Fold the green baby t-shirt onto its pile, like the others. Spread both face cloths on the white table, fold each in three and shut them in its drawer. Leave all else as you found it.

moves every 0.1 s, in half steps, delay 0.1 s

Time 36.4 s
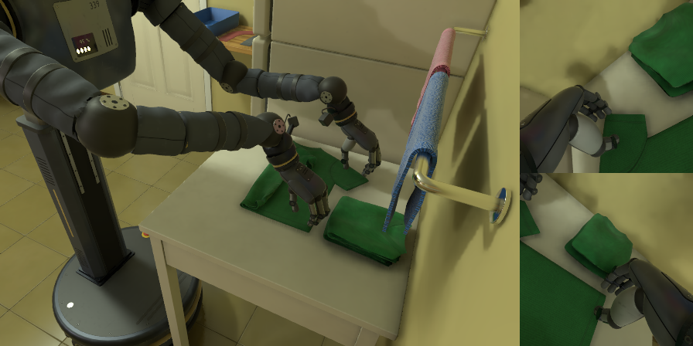C538 R531647401497600501590503456031t515524624i521570625m504570625r488571622l473573609e444574369 L570647444500600500410500543036t515479624i521427626m504427626r488427622l473425609e483609502

R500518500 L500518500
R500518500 L500516500
R502516500 L500514498
R502512500 L500512498
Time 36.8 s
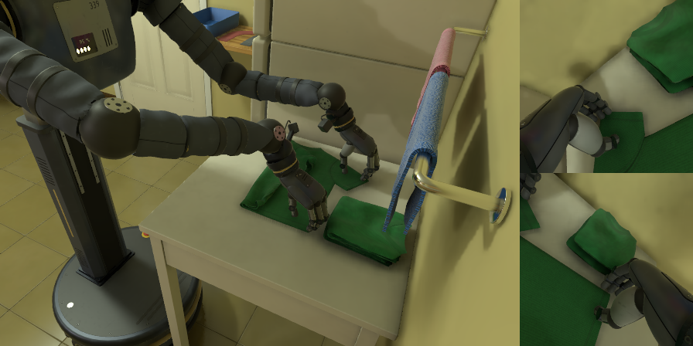C538 R531651401497600501590503456031t515524624i521570625m504570625r488570622l473573609e444576370 L570651444500600500410500543036t515479624i521427626m504427626r488427622l473425609e483610502

R500510500 L498510500
hold
L500502500
hold
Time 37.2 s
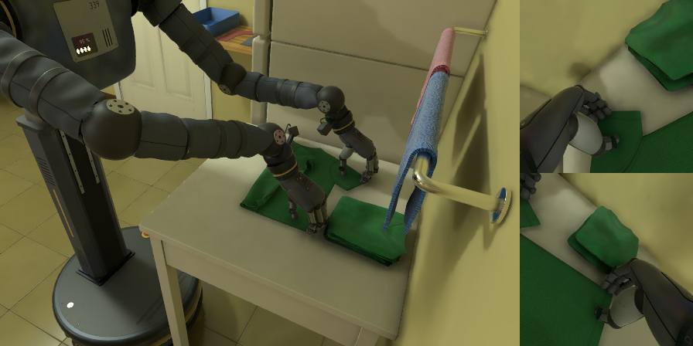C538 R531653401497600501590503456031t515524624i521570625m504570625r488570622l473573609e445577371 L569652444500600500410500543036t515479624i521427626m504427626r488427622l473425609e482610501

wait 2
R500502500 L500500500
L500502500
R498502500
L500502500
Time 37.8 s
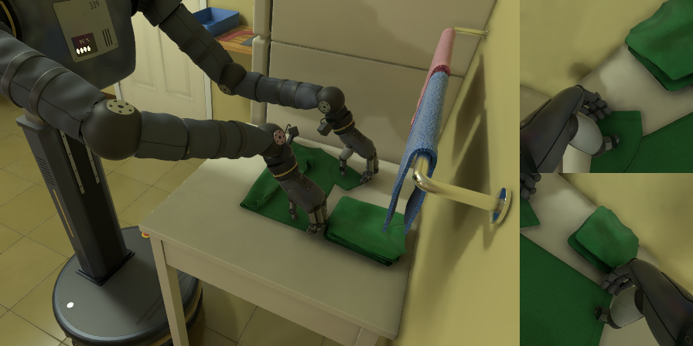C538 R531653401497600501590503456031t515524624i521570625m504570625r488570622l473573609e444577371 L570653444500600500410500543036t515479624i521428626m504427625r488427622l473425609e482610501

R500502500 L500504500
R500504500
hold
R500502500t500501500m500499500r500497500l500497500 L498504500t500499500i500501500r500503500l500503500
